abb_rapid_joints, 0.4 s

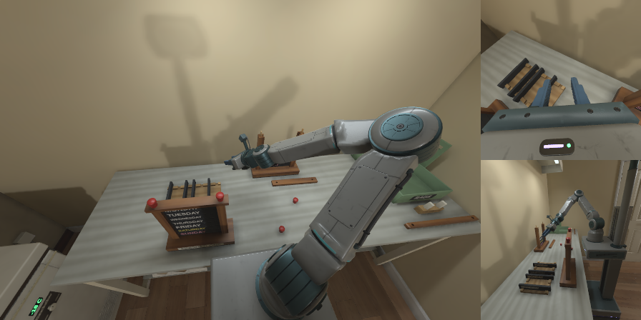R joints 62 44 76 135 30 -11 104, 541 110 264, 60 52 -61, 61 -79 -7, 37. Torso joints 605. Base. Camera 4 138 799, 70 -10 -71, -14 -99 0
MoveAbsJ [62.5,44.3,76.3,134.5,30.2,-11.3,104.2], vmax, fine, tool0;
g_MoveTo 37.1;
Set_torso [605.3];
Set_base [0.0,0.0,0.0];

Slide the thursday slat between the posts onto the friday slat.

MoveAbsJ [41.7,35.8,70.5,133.0,50.9,-24.9,115.7], vmax, fine, tool0;
